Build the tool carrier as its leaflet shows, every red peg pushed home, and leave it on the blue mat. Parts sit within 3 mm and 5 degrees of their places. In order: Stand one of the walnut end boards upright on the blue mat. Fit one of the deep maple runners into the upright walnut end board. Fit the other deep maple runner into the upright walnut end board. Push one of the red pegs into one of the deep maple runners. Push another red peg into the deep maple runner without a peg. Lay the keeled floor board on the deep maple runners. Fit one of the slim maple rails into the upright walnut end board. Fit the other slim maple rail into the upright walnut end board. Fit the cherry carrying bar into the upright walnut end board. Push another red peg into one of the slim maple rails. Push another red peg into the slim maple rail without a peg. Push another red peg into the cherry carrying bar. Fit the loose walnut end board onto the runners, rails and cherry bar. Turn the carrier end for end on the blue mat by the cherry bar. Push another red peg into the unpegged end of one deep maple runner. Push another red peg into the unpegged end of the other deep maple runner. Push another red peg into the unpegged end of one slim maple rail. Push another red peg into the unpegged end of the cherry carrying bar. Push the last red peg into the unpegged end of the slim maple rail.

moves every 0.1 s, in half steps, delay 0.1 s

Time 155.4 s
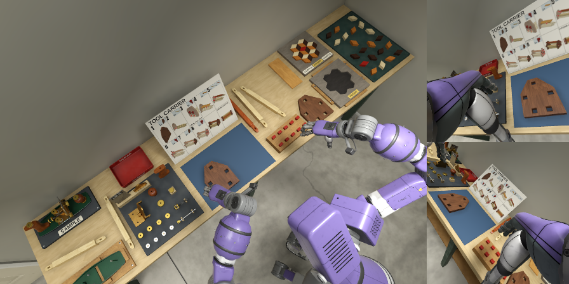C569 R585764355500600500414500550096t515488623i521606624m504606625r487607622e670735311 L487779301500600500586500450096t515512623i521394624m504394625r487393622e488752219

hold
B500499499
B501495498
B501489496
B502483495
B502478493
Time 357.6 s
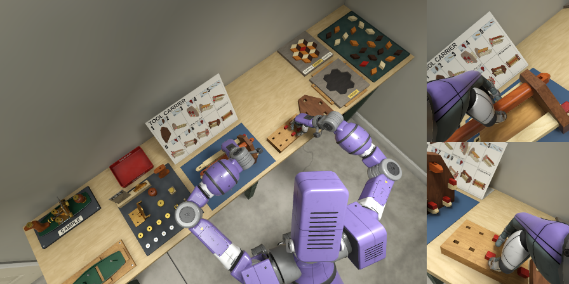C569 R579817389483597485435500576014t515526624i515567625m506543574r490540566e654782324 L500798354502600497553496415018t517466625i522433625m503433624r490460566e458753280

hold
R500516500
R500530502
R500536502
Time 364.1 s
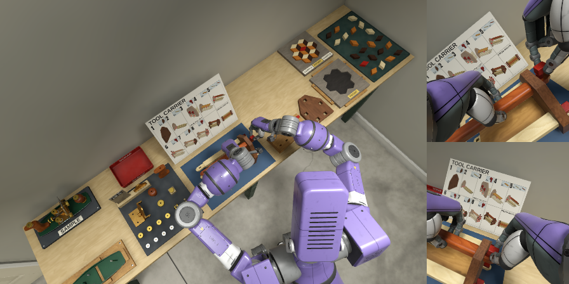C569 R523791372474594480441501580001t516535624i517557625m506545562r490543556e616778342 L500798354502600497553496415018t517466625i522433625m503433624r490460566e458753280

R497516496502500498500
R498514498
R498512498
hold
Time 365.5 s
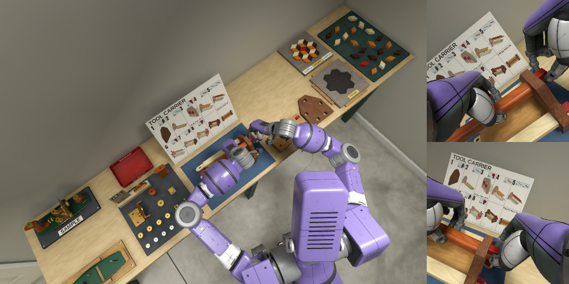C569 R522795371475595481440500580008t516530624i516561626m506545563r490542556e616780341 L500798354502600497553496415018t517466625i522433625m503433624r490460566e458753280

Rm500499504r500498506
Rm500499507r500499505
Rm500500505 L500498498
R502498500m500500505r500500502 L498500498502500498500
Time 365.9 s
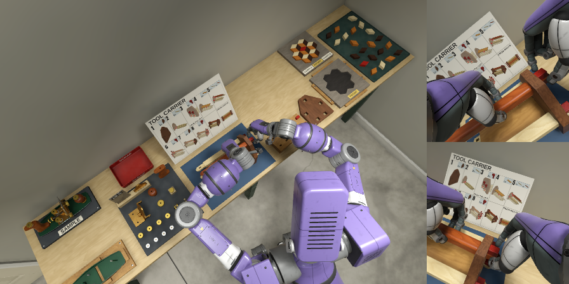C569 R522795371475595481440500580015t515526624i515568626m506543569r490540564e616780341 L500798354502600497553496415018t517466625i522433625m503433624r490460566e458753280

R506490503r500500501 L498502498503500495500
R511478509 L498504498503500495500
R522470515 L498504498504500497500
R531466522 L498504498504498497500
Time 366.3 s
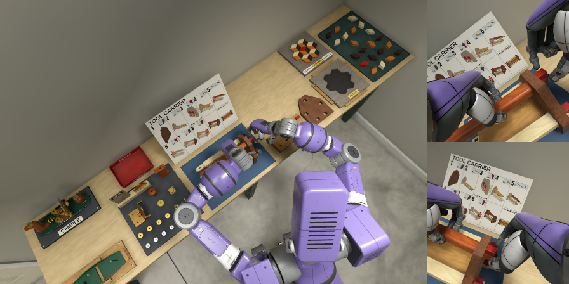C569 R524793372475595481440500580014t515526624i515568626m506543574r490540566e616779341 L499798353504600499553497415018t517466625i522433625m503433624r490460566e457754278

R531472522 L498504498503498495500
R525478519 L497504496501500496500
R514488510 L497506496501500496500
L498504498502500498500
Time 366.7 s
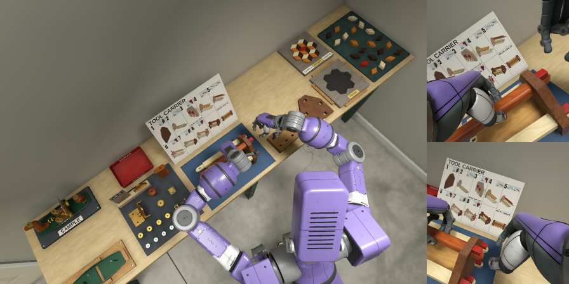C569 R529788376475595481440500580014t515526624i515568626m506543574r490540566e619776342 L499799353507600501553497415018t517466625i522433625m503433624r490460566e456756277

R500500500 L498504500502500498500
hold
hold
hold
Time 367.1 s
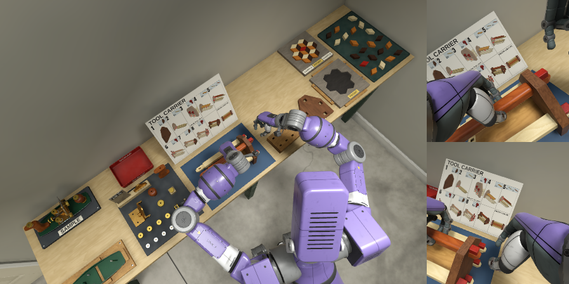C569 R530787376475595481440500580014t515526624i515568626m506543574r490540566e620776342 L499799353509600502553497415018t517466625i522433625m503433624r490460566e455756276

hold
hold
R498502500
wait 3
Lt501485495i500507498m500507497
Lt500501500i500501500m500501500
Li500499500m500499500
Lt500501500i500498500m500498500
Lt500501500i500498500m500498500
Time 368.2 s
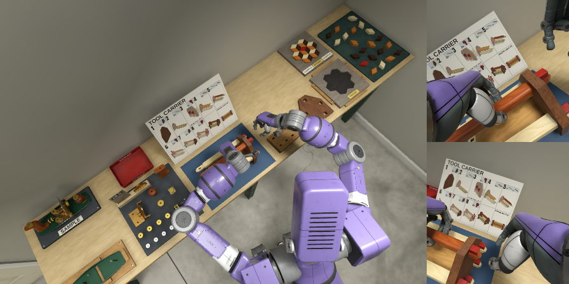C569 R530787376475595481440500580014t515526624i515568626m506543574r490540566e619776342 L499799353509600502553497415021t517468625i523432625m503433625r490460566e455756276

Lt500502500i500497500m500497500
Lt499511499i500494500m501494500
Lm502495501
Lt499507500i501497501m502498501
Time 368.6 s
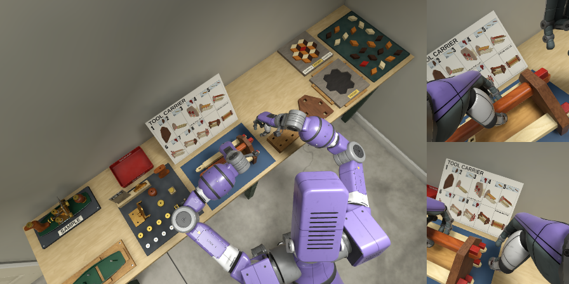C569 R530787376475595481440500580014t515526624i515568626m506543574r490540566e619776342 L499800353509600502553497415029t517472625i523427625m503428624r490460566e455756276

Li501501500m502501500
L500486500i501503500m501502500
L500464500
L500446500
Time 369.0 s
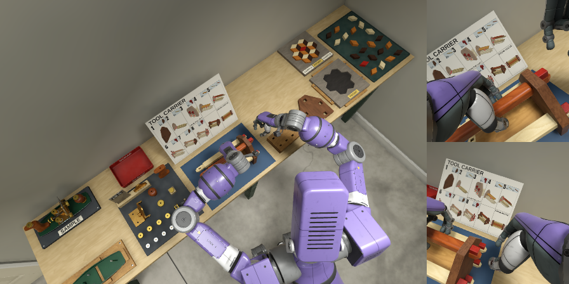C569 R530787377475595481440500580014t515526624i515568626m506543574r490540566e619776342 L499799353509600502553497415037t516479625i524426625m506427625r490460566e455756276

L500440500
L500452500e502470498
L500476500e502478498
L500494500e500492498
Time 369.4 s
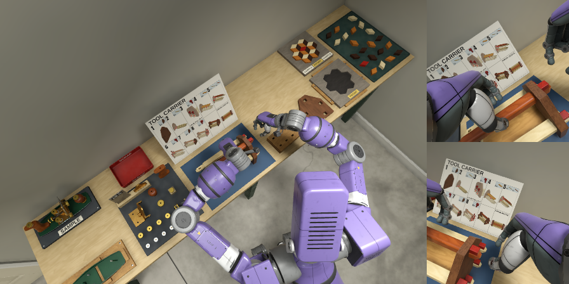C569 R530787377475595481440500580014t515526624i515568626m506543574r490540566e619776342 L499788353509600502553497415036t516479625i524427625m506428625r490460566e456751276

Le500500500
hold
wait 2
Lt499503500i499495501m500504498
Lt499513501i497484502m499517487
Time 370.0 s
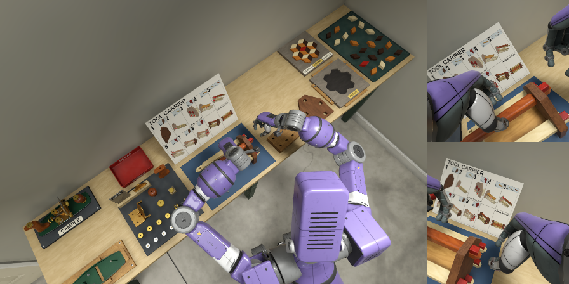C569 R530787376475595481440500580014t515526624i515568626m506543574r490540566e619776342 L499787353509600502553497415036t516479625i524427625m506428625r490460566e456750276

Lt499525500i494477501m499527469
Lt500528498i494477498m500523461
Lt500520497i494483496m501511468
hold
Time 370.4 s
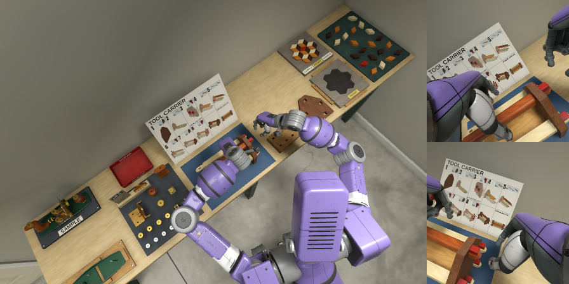C569 R530787377475595481440500580014t515526624i515568626m506543574r490540566e619776342 L499787353509600502553497415053t515497626i519407627m505451602r490460566e456750276

Lm501501493
Li500499500m500499495
L500498498t500493501i500507502
L495494495498490502500
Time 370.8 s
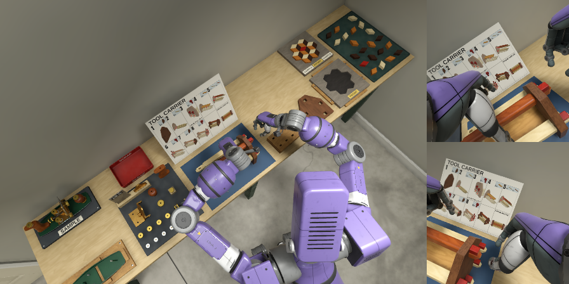C569 R530787377475595481440500580014t515526624i515568626m506543574r490540566e619776342 L499787353509600502553497415071t515512623i515394623m506457576r490460566e456750276

L490490489496476503500
L485484482493462505500
L482480474491450507500
L478476471491444507500e527454516
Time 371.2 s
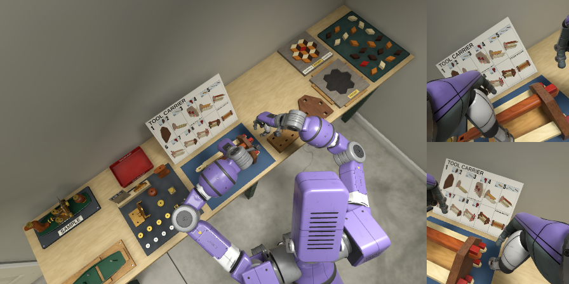C569 R530787376475595481440500580014t515526624i515568626m506543574r490540566e619776342 L497785351507600501566496425060t515504624i515401625m506456574r490460566e457748277

L478476471491440507500e529430508
L476474471491440509500e535424507
L478474473489444510500e535434505
L483482478491456505500e531450504
